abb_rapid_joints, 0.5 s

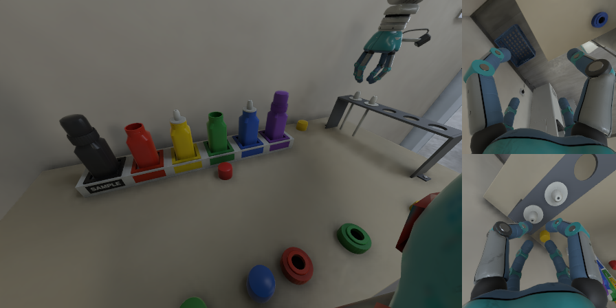R joints 42 95 -61 53 109 -76 -108, 341 -759 215, 2 -1 -100, 24 97 -1, 30, tips 0 -22 123, 22 0 123, 0 22 123, -22 0 123. L joints 96 90 -84 127 -73 84 -34, 349 327 326, -1 1 -100, 0 -100 -1, 100, tips 0 57 123, 57 0 123, 0 -57 123, -57 0 123. Torso joints 489. Base. Head -36 38. Camera 146 -51 335, 64 -46 -62, -59 -81 0
T_ROB_R: MoveAbsJ [42.2,94.5,-61.3,53.3,109.4,-76.3,-107.9], vmax, fine, tool0;
T_ROB_R: g_MoveTo 30.2;
T_ROB_R: Set_thumb [0.0,-21.8,123.5];
T_ROB_R: Set_index [21.8,0.0,123.2];
T_ROB_R: Set_middle [0.0,21.8,123.1];
T_ROB_R: Set_ring [-21.8,0.0,123.3];
T_ROB_L: MoveAbsJ [95.7,89.5,-84.4,127.4,-72.7,83.6,-34.2], vmax, fine, tool0;
T_ROB_L: g_MoveTo 100.1;
T_ROB_L: Set_thumb [0.0,56.7,123.1];
T_ROB_L: Set_index [56.8,0.0,123.2];
T_ROB_L: Set_middle [0.0,-56.7,123.2];
T_ROB_L: Set_ring [-56.8,0.0,123.2];
Set_torso [489.0];
Set_base [0.0,0.0,0.0];
Set_head [-35.9,38.0];

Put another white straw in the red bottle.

T_ROB_R: MoveAbsJ [41.7,91.6,-61.6,48.1,108.9,-75.9,-108.9], vmax, fine, tool0;
T_ROB_R: g_MoveTo 30.5;
T_ROB_R: Set_thumb [0.0,-22.6,123.8];
T_ROB_R: Set_index [22.2,0.0,123.4];
T_ROB_R: Set_middle [0.0,22.1,123.3];
T_ROB_R: Set_ring [-22.1,0.0,123.4];
T_ROB_L: MoveAbsJ [95.7,89.5,-84.4,127.3,-72.7,83.7,-34.1], vmax, fine, tool0;
T_ROB_L: g_MoveTo 100.4;
T_ROB_L: Set_thumb [0.0,56.9,123.1];
T_ROB_L: Set_index [57.1,0.0,122.6];
T_ROB_L: Set_middle [0.0,-57.1,122.6];
T_ROB_L: Set_ring [-57.1,0.0,122.6];
Set_head [-35.9,37.9];
